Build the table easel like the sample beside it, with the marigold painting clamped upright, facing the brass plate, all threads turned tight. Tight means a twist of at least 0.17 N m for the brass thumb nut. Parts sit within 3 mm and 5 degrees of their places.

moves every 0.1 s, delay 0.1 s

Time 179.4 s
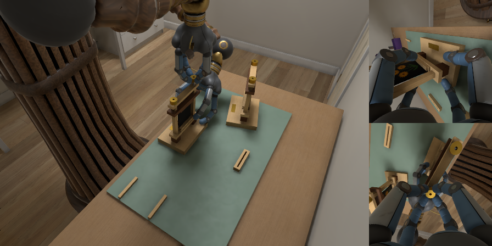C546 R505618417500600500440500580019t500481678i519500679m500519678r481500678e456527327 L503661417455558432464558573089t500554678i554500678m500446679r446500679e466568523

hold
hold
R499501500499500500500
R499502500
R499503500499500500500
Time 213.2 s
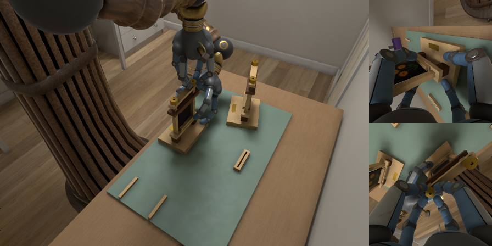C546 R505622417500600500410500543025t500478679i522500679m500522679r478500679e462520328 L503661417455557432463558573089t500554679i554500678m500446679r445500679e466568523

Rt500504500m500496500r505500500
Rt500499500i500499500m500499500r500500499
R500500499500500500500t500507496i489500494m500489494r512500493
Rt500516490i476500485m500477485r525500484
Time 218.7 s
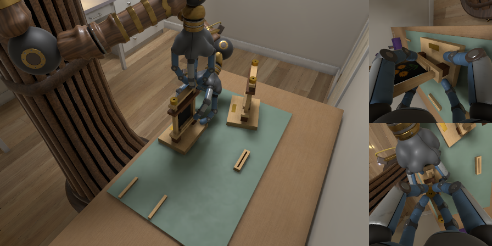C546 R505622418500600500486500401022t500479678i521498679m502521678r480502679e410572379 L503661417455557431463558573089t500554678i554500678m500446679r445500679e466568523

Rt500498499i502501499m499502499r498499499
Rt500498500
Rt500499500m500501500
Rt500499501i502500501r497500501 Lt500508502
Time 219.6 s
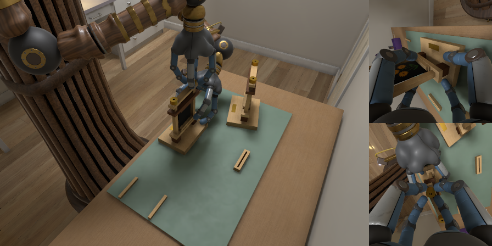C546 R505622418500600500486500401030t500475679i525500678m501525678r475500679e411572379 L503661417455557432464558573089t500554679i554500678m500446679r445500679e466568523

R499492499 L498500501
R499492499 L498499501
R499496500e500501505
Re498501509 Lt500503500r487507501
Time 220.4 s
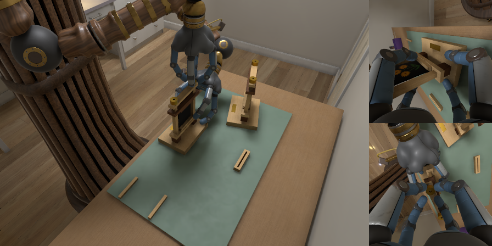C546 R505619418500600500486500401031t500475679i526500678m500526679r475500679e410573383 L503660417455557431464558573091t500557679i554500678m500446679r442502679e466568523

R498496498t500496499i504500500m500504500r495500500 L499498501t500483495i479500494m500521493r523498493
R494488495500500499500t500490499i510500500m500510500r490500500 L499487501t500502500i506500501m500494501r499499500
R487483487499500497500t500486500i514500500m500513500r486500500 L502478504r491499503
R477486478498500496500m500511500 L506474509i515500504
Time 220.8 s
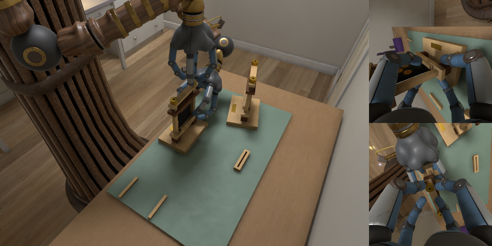C546 R503615415502600500486500401048t500466678i533500678m500533679r467500678e405574386 L504656418455557432463558573081t500552678i549500677m500451677r451500677e465568527

R470490470498500496500 L511472514t500503501e508493518
R466493465497500495500 L518470521
R465497463497500495500 L523470526
R466501464496500495500 L525470529
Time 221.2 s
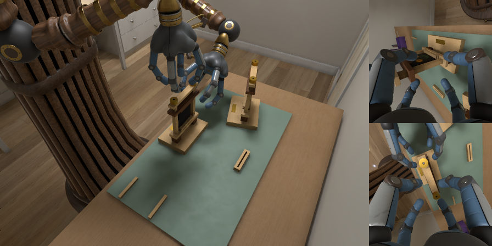C546 R490612400509600498486499401060t500460679i540500678m500540679r460500679e384574402 L512643427455558432463558573090t500555679i555500679m500445679r446500679e468564536

R467506464496500495500e457492527 L525470529
R467511465496501495500e457492514 L526470529
R467516466496501495500e457492507 L524470527
R468521467497500495500e458490507 L520470523
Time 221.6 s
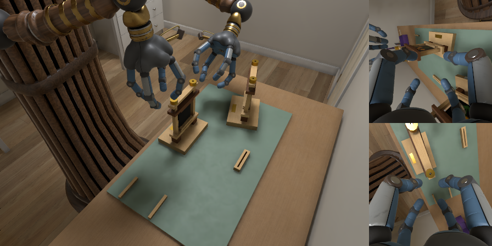C546 R476616385517598493485496401060t500460679i540500678m500540679r460500679e364571410 L523630440455558432463558573090t500555679i555500679m500445679r446500679e473559545

R469525468497500494500e461488510 L516471519
R470528468496500494500e465487513 L512472514
R472529470496500495500e471487513 L508473509
R474527474497500495500 L503474504
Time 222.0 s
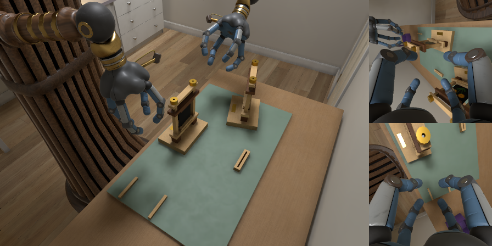C546 R464628371525596490485493401060t500460679i540500678m500540679r460500679e349565415 L529617447455558432463558573090t500555679i555500679m500445679r446500679e476555550

R477524477498500495500 L500475501
R481520482498500496500 L498475499
R486514486 L498475499e504494508
R491509491499501498500 L499475499
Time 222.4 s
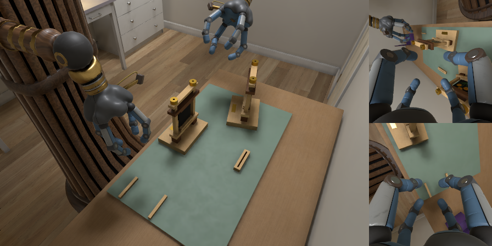C546 R456636362530594488485492401060t500460679i540500678m500540679r460500679e342562418 L529606447455558432463558573090t500555679i555500679m500445679r446500679e476552554

R495505495 L499475499
L499477500
L498481500
L498485499
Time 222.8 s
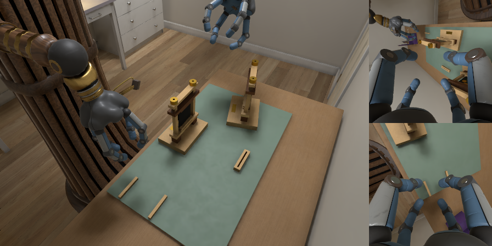C546 R456638361532594487484492402060t500460679i540500678m500540679r460500679e341561418 L530596447455558432463558573090t500555679i555500679m500445679r446500679e477550556

L498488499
L499492499
L499495499
hold
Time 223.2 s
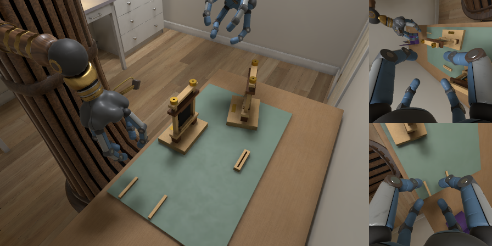C546 R456638361532594487484492402060t500460679i540500678m500540679r460500679e341561418 L530593447455557432463558573090t500555679i555500679m500445679r446500679e477550557

hold
hold
hold
hold
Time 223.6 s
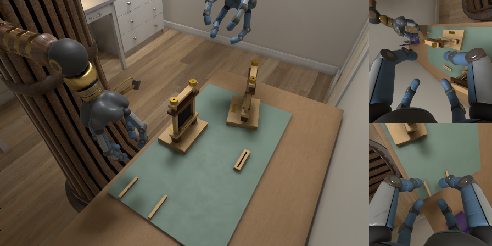C546 R456638361532594487484492402060t500460679i540500678m500540679r460500679e341561418 L530593447455557432463558573090t500555679i555500679m500445679r446500679e477550557

hold
hold
hold
hold
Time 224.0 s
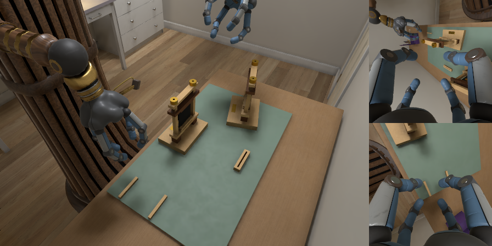C546 R456638361532594487484492402060t500460679i540500678m500540679r460500679e341561418 L530593447455557432463558573090t500555679i555500679m500445679r446500679e477550557

done
